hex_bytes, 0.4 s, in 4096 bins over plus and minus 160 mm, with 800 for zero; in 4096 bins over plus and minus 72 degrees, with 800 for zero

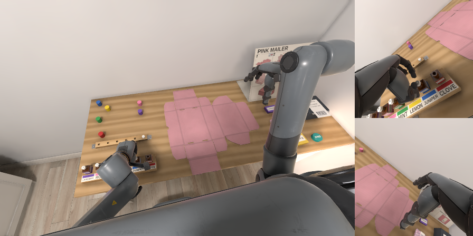R 291 391 387, 0 100 0, -21 0 98, 96, tips 17 -13 122, 29 106 123, 6 107 125, -18 107 121. L -189 628 220, -2 100 0, 19 1 -98, 4, tips 17 -30 108, 25 -57 109, 6 -45 64, -13 -42 56. Base. Camera 712, 0 83 56, 100 0 0

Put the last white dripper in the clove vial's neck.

8008008008008008000008008008008008008008008008008008008008B539E88A7FF80F807DA37FF8298008087A7800800802865802815859800800800
